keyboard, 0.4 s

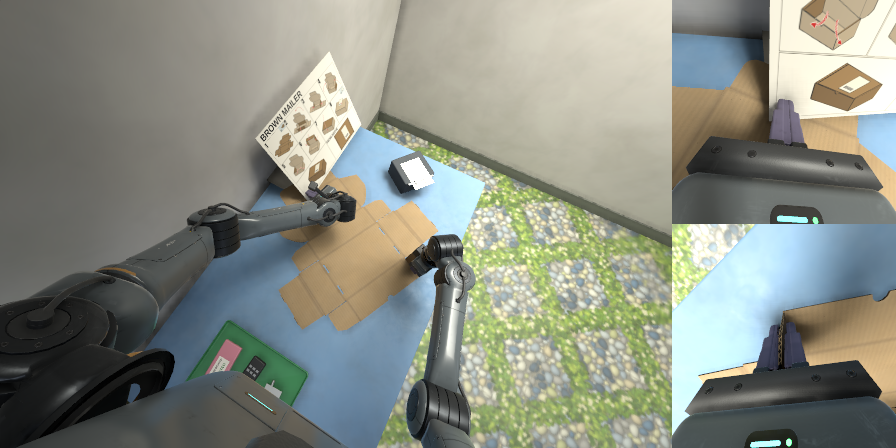R 270 843 170, -5 100 -4, -81 -7 -58, 10. L -91 826 434, -57 61 55, 68 -3 73, 0. Base. Camera 1662, 0 93 36, 100 0 0

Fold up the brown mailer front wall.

R> d1 w1 x10
